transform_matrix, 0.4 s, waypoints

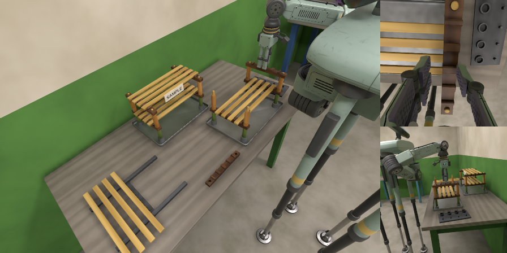R 525 -134 1004, 0 0 -100, 19 -98 0, 37. Base. Camera 1 667 1552, 58 -37 -73, -61 -78 -10
matrix: 0.982 0.191 0.001 0.525 0.191 -0.982 0.001 -0.134 0.002 -0.001 -1.000 1.004; gripper: 0.037
base: 0.000 0.000 0.000

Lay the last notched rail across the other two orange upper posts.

matrix: 0.796 0.605 -0.006 0.544 0.605 -0.796 0.000 0.025 -0.005 -0.004 -1.000 0.981; gripper: 0.039
